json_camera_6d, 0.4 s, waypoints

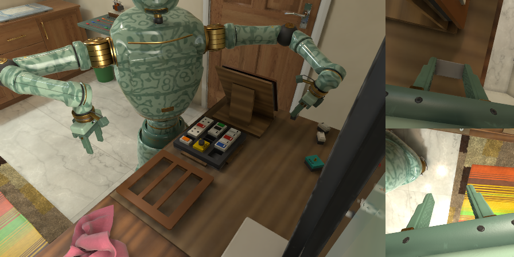R -351 57 922, 1 77 64, -27 62 -74, 57. L 442 -75 1102, -33 56 76, 60 -50 62, 45. Base. Camera 740, -1 -77 -64
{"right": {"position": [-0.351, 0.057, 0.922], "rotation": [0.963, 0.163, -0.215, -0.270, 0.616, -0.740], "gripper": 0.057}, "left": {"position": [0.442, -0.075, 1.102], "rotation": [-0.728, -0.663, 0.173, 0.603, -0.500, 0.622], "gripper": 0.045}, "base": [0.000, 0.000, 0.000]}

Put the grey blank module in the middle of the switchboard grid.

{"right": {"position": [-0.351, 0.057, 0.922], "rotation": [0.963, 0.162, -0.216, -0.269, 0.616, -0.740], "gripper": 0.057}, "left": {"position": [0.339, -0.060, 0.990], "rotation": [-0.454, -0.792, 0.407, 0.866, -0.285, 0.411], "gripper": 0.035}, "base": [0.000, 0.000, 0.000]}
